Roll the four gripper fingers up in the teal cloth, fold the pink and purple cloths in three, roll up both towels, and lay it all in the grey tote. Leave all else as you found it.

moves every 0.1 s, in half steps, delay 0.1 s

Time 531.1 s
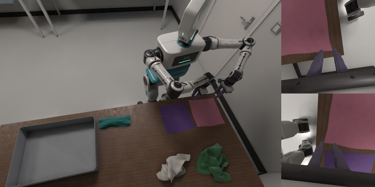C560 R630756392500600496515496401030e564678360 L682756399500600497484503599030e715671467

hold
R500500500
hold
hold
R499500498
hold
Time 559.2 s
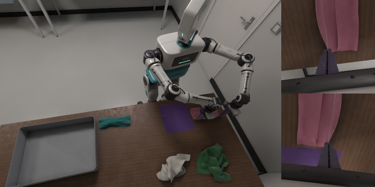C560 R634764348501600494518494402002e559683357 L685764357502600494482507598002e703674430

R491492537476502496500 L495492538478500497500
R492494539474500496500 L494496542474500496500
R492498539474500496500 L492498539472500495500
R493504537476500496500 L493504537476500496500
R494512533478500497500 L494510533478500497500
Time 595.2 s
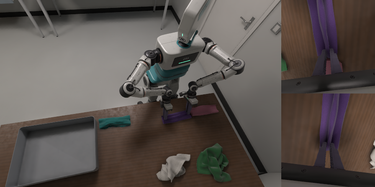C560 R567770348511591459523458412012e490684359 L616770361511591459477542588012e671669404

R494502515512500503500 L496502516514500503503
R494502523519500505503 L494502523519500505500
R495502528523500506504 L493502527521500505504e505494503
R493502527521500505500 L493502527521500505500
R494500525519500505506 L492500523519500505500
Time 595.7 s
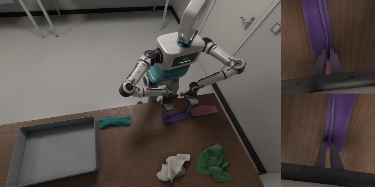C560 R565771353507596473524473407012e490682360 L615771366507596473475528593016e672668404

R494500523519500505500e504488499 L494500523517500504500
R494496525517500504508 L494496525517500504510
R493482529517500504500 L493480527517500506500
R493464527516500504507 L493464527517500506507
R497450512 L497450512508500502500
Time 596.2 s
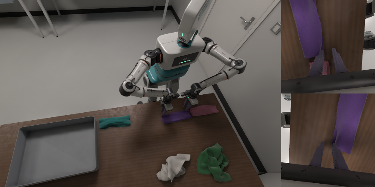C560 R563768360503599490525490404033e489679360 L613768373502599490475510596033e675668406

R502438492500500502507 L502440492499500498507
R505426472490500499500 L507426473491500496500e502454515
R510422461483500496500 L512422462484500496500e501448519
R507450473 L507448473488500497500
R502484490496500499500
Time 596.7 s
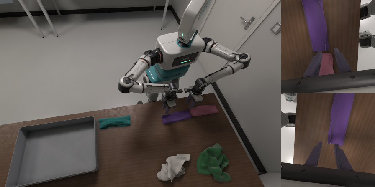C560 R565750355505599484525483405040e487672362 L615750368504599484475517595040e676657410

hold
hold
hold
hold
hold
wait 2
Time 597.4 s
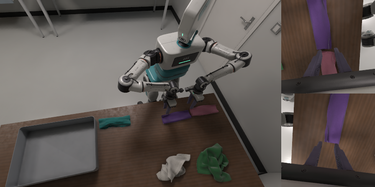C560 R565749355504598483525483405040e487672362 L615749368504599484475517595040e676657409

R501504496502512499500 L500506498500488502500
R501508494504524499500 L503508495501476504500
R500508494505530497500e507498498 L504510493503470505500
R500508494503530497500 L504508493503470505500
R500508494503530497500 L501508494503470503500
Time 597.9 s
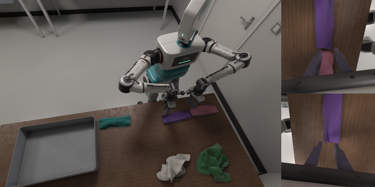C560 R565751354503599485505485401040e488672361 L615751367504599486455514588040e675659409

R501510494505532497500 L501508494503470503500
R502510492505532497500 L501510494503468505500
R502508492505532497500 L504510493503468505500
R501508494505532497500 L501508494503468505500e497502497
R500508494505532497500 L501508494501468504500e498498500
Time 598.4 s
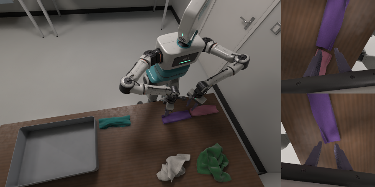C560 R565753352502599489474490404040e490674360 L616754365504599490430509571040e674661407

R500508494505532497500 L502508492501468504500e497504497
R501508494505532497500 L501510494503468505500e499506498
R501510494505532497500 L501508494503468505500
R501510494505532497500 L501508494503468505500
R501508494505534497500 L502508492503468505500
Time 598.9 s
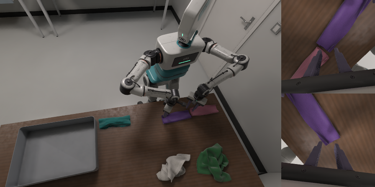C560 R565756350502600494445495416040e490675360 L616756363502600493412505547040e674662407

R502508492505534497500e498502500 L501510494503468505500
R502508492505532497500e498500500 L501510494503468505500
R500508494505532497500 L502508492503468505500
R501508494505532497500 L502508492503468505500
R501510494505532497500 L501508494503470505500
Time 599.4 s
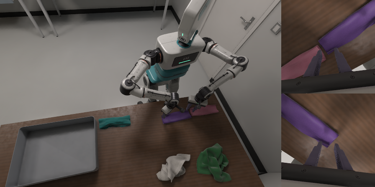C560 R566758348503600498422501438040e490676360 L617758361499600496401499517040e674665406

R502510492503532497500 L501508494503470505500
R502508492503530497503 L502508492501470504503
R501508494505530497500 L502510492501470504500
R501508494505530497500e500500500 L502510492503470505500e500504500
R502508492505530497500e500498500 L502508492503470505500e498500500
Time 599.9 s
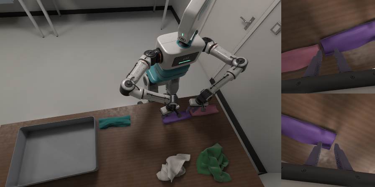C560 R566761346505600501407505463040e490678360 L617761359495600498401495488043e674667406

R501508494503526497503 L500506492501474504500
R501504496502516499500 L501504496501484502500
hold
L500500500
hold
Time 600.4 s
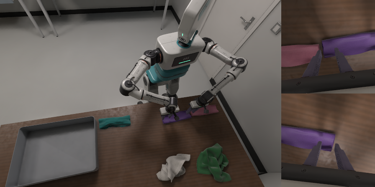C560 R566762345507600502403507476043e490678360 L617762358493600498403493475043e674667406

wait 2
R499536498
R495566495
R495558497
R498534500
R500518500498500500500
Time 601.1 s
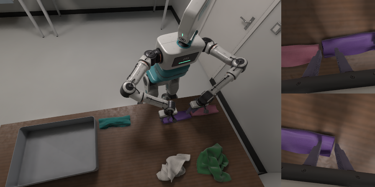C560 R566773345507600502403507476043e491683359 L617762358493600498403493476043e674667406

R500510500
R500504500
R500502500500500500493
hold
R500502500500500498488
hold
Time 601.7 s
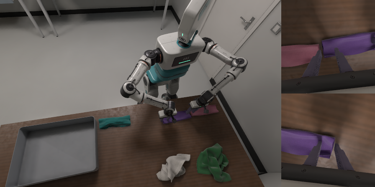C560 R566774345506600502403507476031e491684359 L617762358493600498403493476043e674667406

R500502500500500498493
hold
R500502500500500498494
hold
R500502500500500498494
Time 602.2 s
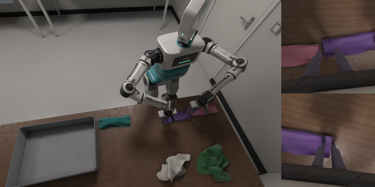C560 R566774345508600502403508476019e490684359 L617762358493600498403493476043e674667406

hold
R500502500500500498494
hold
hold
R500504502
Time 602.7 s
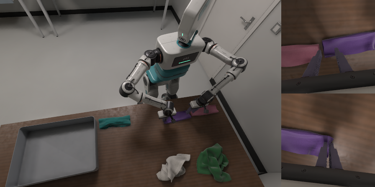C560 R566774345510600502404510476007e489684360 L617762358493600498403493476043e674667406

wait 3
R500502502
R500502502500500502500
hold
R500502500
hold
hold
R492496498499500506500
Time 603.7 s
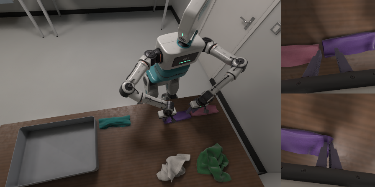C560 R566773345509600502403509476006e490684360 L617762358493600498403493476043e674667406

R484490498498500510500
R483490496498500508495
R481494495498500508500
R481496495498500508500
R483496496499500506500e498488501
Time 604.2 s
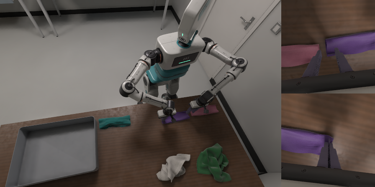C560 R561772344502600500403502476002e490682360 L617762358493600498403493476043e674667406

R488498497
hold
hold
hold
R496500499500500500510 L485516492500502498500
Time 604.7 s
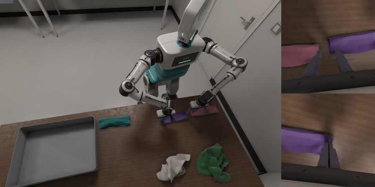C560 R559771343500600500403500476002e489681360 L617762358493600498403493475043e674667406

R494500499500500500518 L471532484501504496503
R494500499 L471534484501504494500
R498500500500500500531 L480526489
R502496500500502498500 L491518496
R506494501501502496516 L498512500
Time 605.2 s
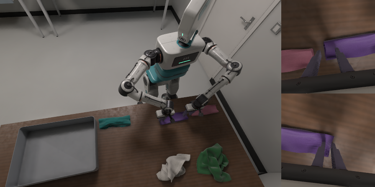C560 R558771343500600500403500476033e488681361 L611769355496600500403496478046e666672401

R510494502501502496500 L500510498
R510496502501504496500 L500510498
R508506502 L500514500
R506516501 L500516500
R506522501 L500516500
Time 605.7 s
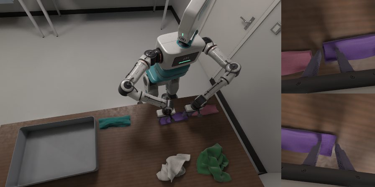C560 R561771344503600500402503478046e489682360 L612772355496600499403496478046e666675401

R504520501 L500514500
R502512500
hold
hold
hold
R502504500500500500493 L496504499500500500494
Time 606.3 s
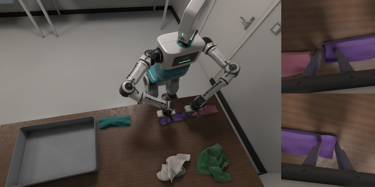C560 R561774344503600500402503478046e490683360 L612774355496600499403496478046e666676400

R506502501500500498490 L494504499500500500489
R508502502 L492504500
R506504501 L490504499500500502483
R506504501502498500490 L490504499
R508502502502498500490 L490504499500500502478
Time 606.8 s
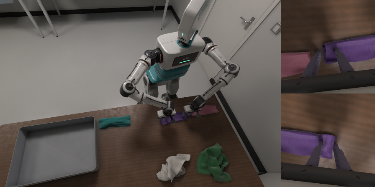C560 R563774344503600501403503478032e491683359 L610774355497600499403497478046e665676400

R508502502500500498490 L490504499
R506502501 L488504499
hold
hold
L500504500
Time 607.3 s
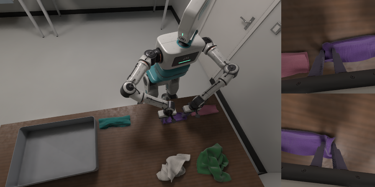C560 R564774344504600501403504478022e491683359 L609774355496600498403496478024e664676400

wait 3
R504504501500500498492 L496504499501500502490
R508504502500500498490 L494504499501500502490
R508504502500500498490 L492504498500500502490
R508504502 L494506500500500500492
R504504501500500498494 L494506500500500500493
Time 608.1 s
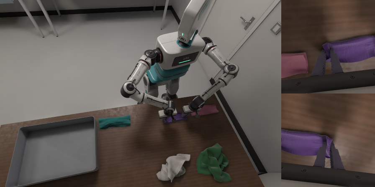C560 R565774345505600501403506478013e492683359 L607774354494600498403494478012e664676400

R504504501500500498494 L496506501502500500494
R502504500500500500494 L496506501501500502494
R502504500 L496506501500500500495
R502504500 L498504501500500500500e494496499
R502502500e503498497
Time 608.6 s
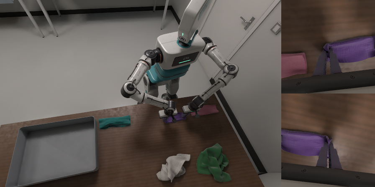C560 R566774345506600501403506478005e492684359 L607774354494600498403494478010e663676399

R502496500501500502500e503494497 L498498501502500499500
R500486500499500504500e507490498 L498488501503500497500
R498474500498500508500e512484495 L498474500502500492500e494492500
R500468500498500508500e514480493 L500466500502500490500e482480498
R500478500499500506500 L502478500e484478498
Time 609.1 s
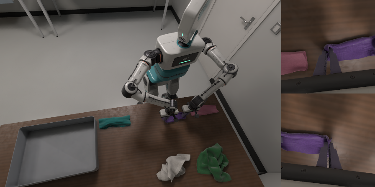C560 R566769345501600500402501478005e494680358 L606769354499600500403499478010e661673399

R500492500 Le494492499
hold
hold
hold
R496486499499500504500 L502486500499500496500
R492472498498500508500 L504472501500500492500
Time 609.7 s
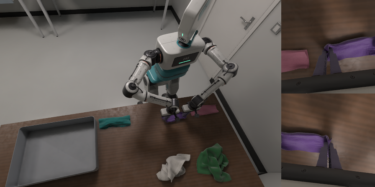C560 R566768345500600500402500478005e495679357 L607768354500600500403500478010e660671399

R494468499498500508500 L504468501502500492500
R500474500500500506500 L508474502503500495500
R513478505 L521478505
R529480509499500504500 L537480509500502498500
R551482517 L556482516500502498500e541476519
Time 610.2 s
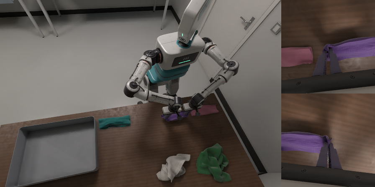C560 R567760345495600499403495478005e500676356 L610760355505600501403505478010e662667400

R567486521500502502500 L573486522501502496500
R575490523 L581490522
R577494523500502502500e580490485 L581494522
R573496521 L577498522
R569500520500502500500 L573500521500502498500
